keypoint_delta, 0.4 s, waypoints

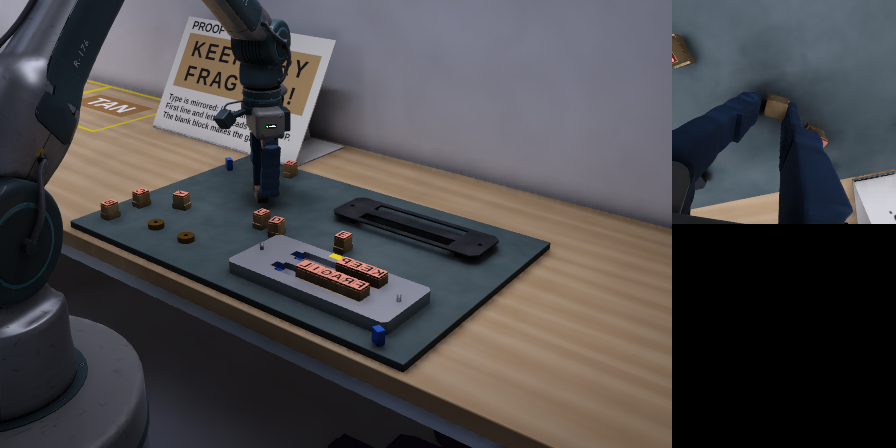R -118 489 1234, -1 100 -1, -32 0 95, 27. Base. Camera 523, 1 41 91, 100 -1 0

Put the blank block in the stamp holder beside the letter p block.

R500502500492500526509500475
